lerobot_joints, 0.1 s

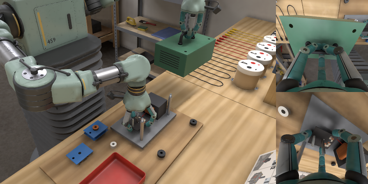R joints 83 13 -92 89 -127 101 134, 502 4 54, 0 5 -100, 0 100 5, 63, tips 0 -39 146, 35 19 146, -35 19 146. L joints 121 49 -106 91 -111 121 -60, 501 316 295, 0 0 -100, 50 -86 0, 0, tips 0 4 146, 5 -5 146, -5 -4 147. Torso joints 332. Base. Camera 869 -458 632, -50 63 -60, 77 63 2
{"right_j1.pos": 83.1, "right_j2.pos": 13.1, "right_j3.pos": -91.7, "right_j4.pos": 88.6, "right_j5.pos": -127.2, "right_j6.pos": 100.9, "right_j7.pos": 134.4, "right_grip.pos": 44, "right_thumb_x.pos": 0.0, "right_thumb_y.pos": -39.0, "right_thumb_z.pos": 146.0, "right_index_x.pos": 34.6, "right_index_y.pos": 19.4, "right_index_z.pos": 146.3, "right_middle_x.pos": -34.6, "right_middle_y.pos": 19.5, "right_middle_z.pos": 146.4, "left_j1.pos": 121.2, "left_j2.pos": 48.8, "left_j3.pos": -105.6, "left_j4.pos": 91.1, "left_j5.pos": -111.4, "left_j6.pos": 121.0, "left_j7.pos": -60.4, "left_grip.pos": 0, "left_thumb_x.pos": 0.0, "left_thumb_y.pos": 3.8, "left_thumb_z.pos": 146.4, "left_index_x.pos": 4.8, "left_index_y.pos": -4.5, "left_index_z.pos": 146.1, "left_middle_x.pos": -5.1, "left_middle_y.pos": -4.3, "left_middle_z.pos": 147.2, "t1.pos": 332.1, "forward.pos": 0.0, "left.pos": 0.0, "turn_left.pos": 0.0}

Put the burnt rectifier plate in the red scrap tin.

{"right_j1.pos": 83.5, "right_j2.pos": 13.0, "right_j3.pos": -91.5, "right_j4.pos": 88.6, "right_j5.pos": -127.0, "right_j6.pos": 101.2, "right_j7.pos": 134.4, "right_grip.pos": 34, "right_thumb_x.pos": 0.0, "right_thumb_y.pos": -36.0, "right_thumb_z.pos": 146.1, "right_index_x.pos": 30.6, "right_index_y.pos": 17.4, "right_index_z.pos": 145.5, "right_middle_x.pos": -30.6, "right_middle_y.pos": 17.6, "right_middle_z.pos": 145.7, "left_j1.pos": 121.4, "left_j2.pos": 48.7, "left_j3.pos": -105.6, "left_j4.pos": 91.0, "left_j5.pos": -111.4, "left_j6.pos": 121.2, "left_j7.pos": -60.5, "left_grip.pos": 34, "left_thumb_x.pos": 0.0, "left_thumb_y.pos": -26.3, "left_thumb_z.pos": 122.9, "left_index_x.pos": -29.5, "left_index_y.pos": 16.7, "left_index_z.pos": 110.5, "left_middle_x.pos": 30.9, "left_middle_y.pos": 17.6, "left_middle_z.pos": 109.6, "t1.pos": 332.2, "forward.pos": 0.0, "left.pos": 0.1, "turn_left.pos": 0.0}
